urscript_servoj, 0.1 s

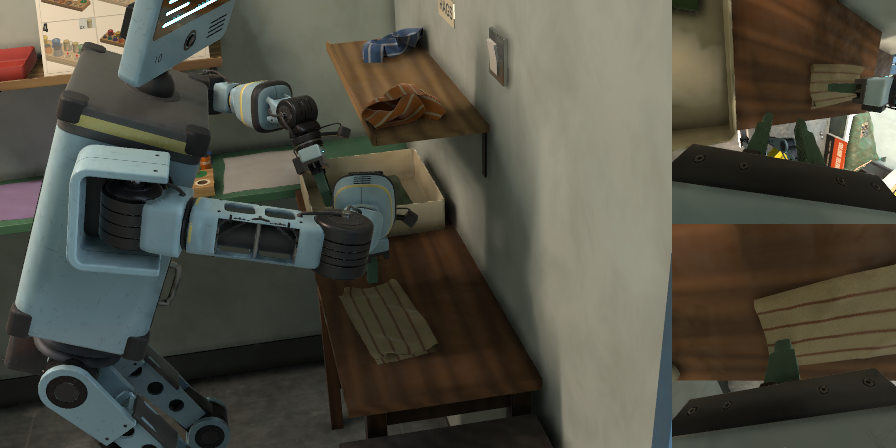R joints 100 12 -94 89 -103 77 71, 467 23 54, 1 10 -99, 13 -99 -10, 0. L joints 69 71 -54 130 -97 62 45, 410 227 139, 21 -49 -85, -17 -87 46, 31. Torso joints 433. Base. Camera 252 -1578 994, 8 89 -45, 99 -13 -8
servoj([1.7419, 0.2067, -1.6424, 1.5592, -1.8003, 1.3446, 1.2448]) # right
rq_move(255) # right
servoj([1.2043, 1.2404, -0.9450, 2.2637, -1.6999, 1.0763, 0.7935]) # left
rq_move(183) # left
set_torso([0.433])
set_base([0.000, 0.000, 0.0000])

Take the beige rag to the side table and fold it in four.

servoj([1.7413, 0.1908, -1.6492, 1.5441, -1.8022, 1.3521, 1.2477]) # right
rq_move(252) # right
